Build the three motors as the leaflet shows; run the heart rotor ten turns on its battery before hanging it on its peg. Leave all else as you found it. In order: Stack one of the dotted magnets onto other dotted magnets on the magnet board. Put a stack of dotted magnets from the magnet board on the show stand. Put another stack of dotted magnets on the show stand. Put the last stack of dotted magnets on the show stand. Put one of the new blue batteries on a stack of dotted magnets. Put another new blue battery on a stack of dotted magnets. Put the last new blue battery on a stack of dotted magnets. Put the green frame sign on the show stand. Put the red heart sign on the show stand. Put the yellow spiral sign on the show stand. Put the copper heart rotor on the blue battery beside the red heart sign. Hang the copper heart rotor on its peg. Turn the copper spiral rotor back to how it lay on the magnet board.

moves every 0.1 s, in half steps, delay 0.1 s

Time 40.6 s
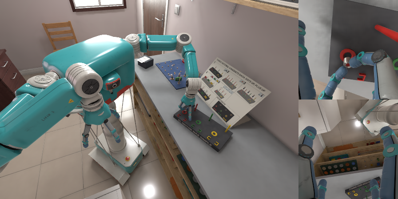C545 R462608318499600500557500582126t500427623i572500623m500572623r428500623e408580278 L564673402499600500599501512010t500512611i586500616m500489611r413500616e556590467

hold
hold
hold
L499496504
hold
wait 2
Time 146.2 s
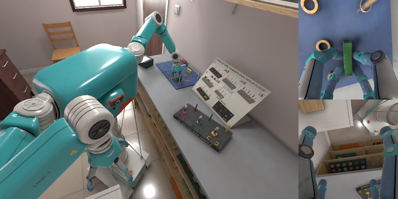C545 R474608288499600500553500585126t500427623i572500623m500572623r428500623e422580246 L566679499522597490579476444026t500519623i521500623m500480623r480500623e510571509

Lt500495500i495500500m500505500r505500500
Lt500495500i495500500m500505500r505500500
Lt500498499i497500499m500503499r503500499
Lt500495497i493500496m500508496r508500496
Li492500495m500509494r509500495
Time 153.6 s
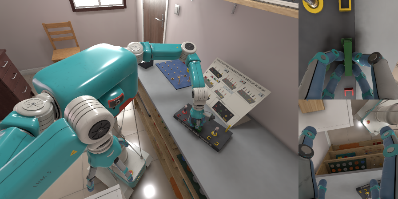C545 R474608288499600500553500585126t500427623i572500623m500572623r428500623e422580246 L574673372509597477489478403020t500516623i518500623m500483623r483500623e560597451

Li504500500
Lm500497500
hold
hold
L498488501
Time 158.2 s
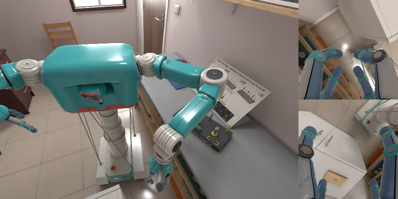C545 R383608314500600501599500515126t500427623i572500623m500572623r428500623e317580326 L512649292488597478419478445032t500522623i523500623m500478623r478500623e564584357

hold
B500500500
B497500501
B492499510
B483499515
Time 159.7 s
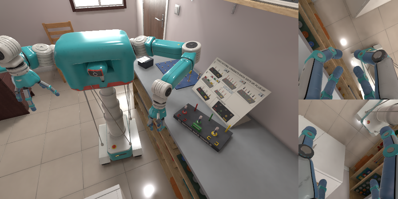C545 R382608362500600501597500526126t500427623i572500623m500572623r428500623e315580367 L512649355491597477426478436032t500522623i523500623m500478623r478500623e557584425

B449503532
B456503534
B465503533
B476503531
B487503528
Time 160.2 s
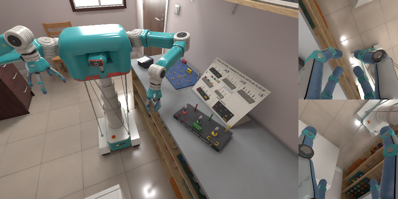C545 R378608386500600500595500530126t500427623i572500623m500572623r428500623e311580387 L509648385492597476429478433032t500522623i523500623m500478623r478500623e550584457

hold
R501500496 L501502496
L497498499
R496496506
hold
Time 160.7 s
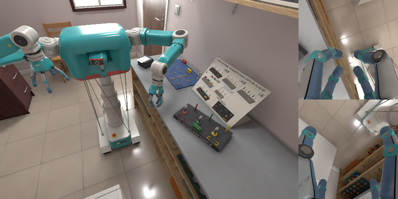C545 R382608386500600501594500535126t500427623i572500623m500572623r428500623e315580385 L512649392493597476433478430032t500522623i523500623m500478623r478500623e550584466

hold
hold
hold
hold
hold
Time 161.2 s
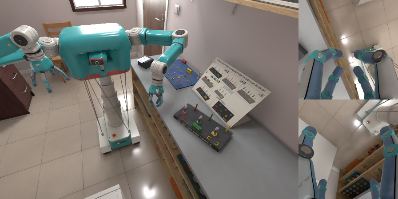C545 R382608387500600501594500535126t500427623i572500623m500572623r428500623e315580385 L512649392493597476433478430032t500522623i523500623m500478623r478500623e550584466

Le503514501 B500500500
Le505534502
Re500500500 Le506550504
L499498503e503558501
Le501560502
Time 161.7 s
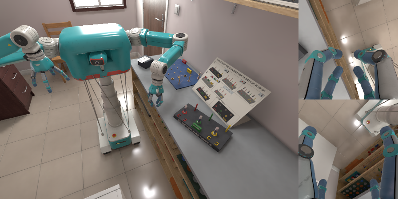C545 R382608387500600501594500535126t500427623i572500623m500572623r428500623e315580385 L512649392493597476432478430032t500522623i523500623m500478623r478500623e551590467

Le498560501
Le496560501
L500498500500500500500e491562499
Le486564496
L499498503e482566496
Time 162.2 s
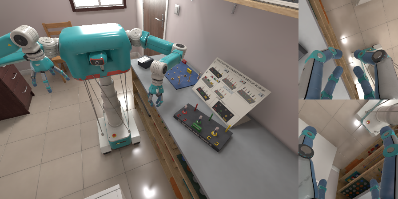C545 R382608387500600501594500535126t500427623i572500623m500572623r428500623e315580385 L512649392493597476432478430032t500522623i523500623m500478623r478500623e550607467

L499498503500500500500e479566495
Le474564492
Le469562490
Le476542492
hold
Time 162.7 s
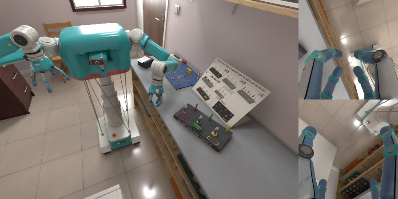C545 R382608387500600501594500535126t500427623i572500623m500572623r428500623e315580385 L512648392493597476432478430032t500522623i523500623m500478623r478500623e544625465

hold
L514496514502500499500t500503500i503500500m500497500r497500500e514490514
L530496530504500499500t500507500i507500500m500493500r493500500e528478532
L549496548506500498500i506500500e543464555
L562496563506500498500e548458570
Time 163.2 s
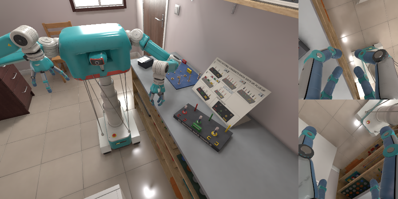C545 R382608387500600501594500535126t500427623i572500623m500572623r428500623e315580385 L515648395494597477432479429036t500525623i525500623m500475623r475500623e546624468

L570496573508500499500
L575494575510500499500
L577494575509500497500
L575496575508500497500
L575496575508500499500
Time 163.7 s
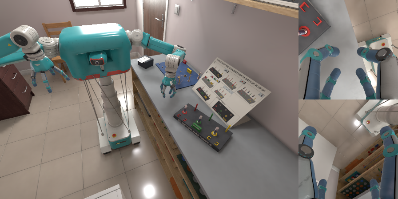C545 R382608387500600501594500535126t500427623i572500623m500572623r428500623e315580385 L535648414496599485432486428045t500529623i529500623m500471623r471500623e556615489

L577494575510500499500
L576494577509500497500
L572496578509500497500
L569496582508498497500e496456573
L568496584506498498500e492458573
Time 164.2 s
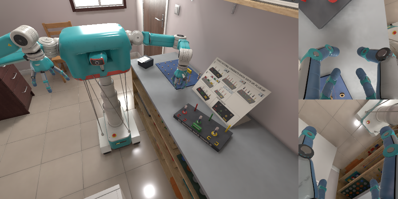C545 R382608387500600501594500535126t500427623i572500623m500572623r428500623e315580385 L555647435498600493432494427045t500529623i529500623m500471623r471500623e559604511

L563496588506500498500e486458575
L555496589506500498500e482468570
L548494587e481484562
Re498498501 L540498583504500499500e480508558
L538498584504500499500e480528558
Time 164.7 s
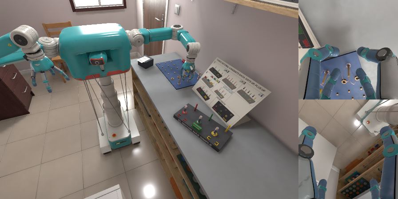C545 R382608387500600501594500535126t500427623i572500623m500572623r428500623e315580385 L571647459499600498432498427045t500529623i529500623m500471623r471500623e555595531

L537496593
L536494602502498499500
L533496605
L531496606e464516559
L533496605e463498558
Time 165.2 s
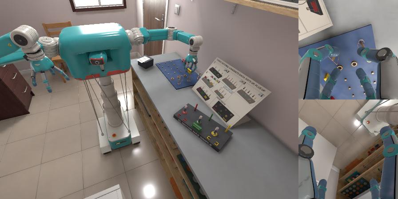C545 R382608387500600501594500535126t500427623i572500623m500572623r428500623e315580385 L581646484500600499432499427045t500529623i529500623m500471623r471500623e547604548

L530496604502500499500
L530496604
L530496604
L530496602
L530496604
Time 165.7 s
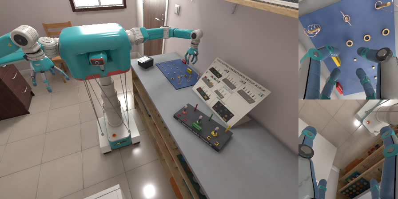C545 R382608387500600501594500535126t500427623i572500623m500572623r428500623e315580385 L590645512500600499432499427045t500529623i529500623m500471623r471500623e537605561

L532496603
L529496600e484506514
L526496593e490508508
L522498575e492494507
L515498554e499494503
